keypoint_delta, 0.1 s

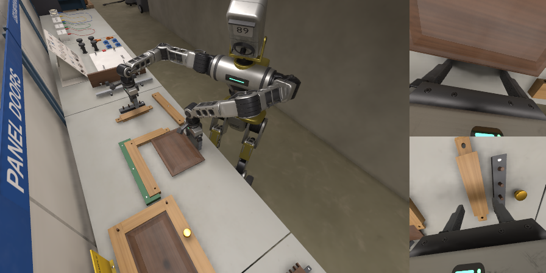R -410 744 957, 0 100 0, -59 0 80, 63. L -50 808 718, 0 100 0, -54 0 84, 110. Base. Camera 825, 1 73 68, 100 -1 0

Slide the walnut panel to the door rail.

R500500500 L485500491
